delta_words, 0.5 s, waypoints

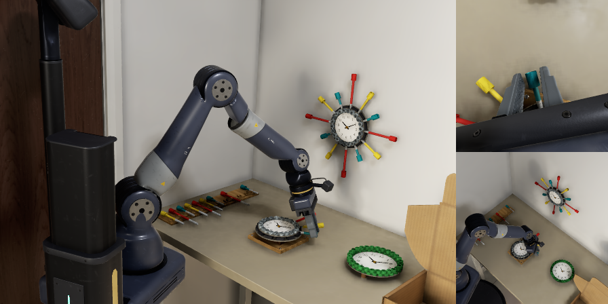R 283 760 1582, 33 94 -9, -27 0 -96, 24. Camera 1607, 1 31 95, 100 -4 0

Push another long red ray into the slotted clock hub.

R left 24 up 42 away 30 ccw 11
